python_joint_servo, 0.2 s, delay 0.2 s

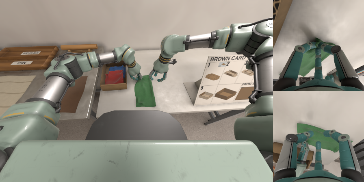R joints 103 32 -115 103 117 -74 -84, 505 -131 883, 4 11 -99, -99 13 -3, 33, tips 0 -24 146, 21 12 147, -21 12 146. L joints 77 17 -89 83 -123 80 28, 557 -16 821, 10 -29 -95, 96 -23 17, 4, tips 0 7 147, 9 -8 147, -9 -6 147. Torso joints 330. Base. Head 0 57. Camera 97 -1 1351, 54 0 -84, 0 -100 0
right.servo_j([1.789, 0.556, -2.009, 1.789, 2.051, -1.297, -1.475])
right.gripper.move(0.033)
right.move_thumb(0.000, -0.024, 0.146)
right.move_index(0.021, 0.012, 0.147)
right.move_middle(-0.021, 0.012, 0.146)
left.servo_j([1.346, 0.297, -1.552, 1.445, -2.149, 1.396, 0.496])
left.gripper.move(0.004)
left.move_thumb(0.000, 0.007, 0.147)
left.move_index(0.009, -0.008, 0.147)
left.move_middle(-0.009, -0.006, 0.147)
torso.move(0.330)
base.move(0.000, 0.000, 0.000)
head.move(-0.002, 0.994)

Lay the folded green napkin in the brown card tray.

right.servo_j([1.704, 0.454, -1.941, 1.549, 2.140, -1.411, -1.843])
right.move_index(0.021, 0.013, 0.147)
right.move_middle(-0.022, 0.012, 0.146)
left.servo_j([1.292, 0.364, -1.491, 1.515, -2.153, 1.307, 0.526])
left.gripper.move(0.003)
left.move_thumb(0.000, -0.008, 0.139)
left.move_index(-0.009, 0.005, 0.136)
left.move_middle(0.008, 0.005, 0.135)
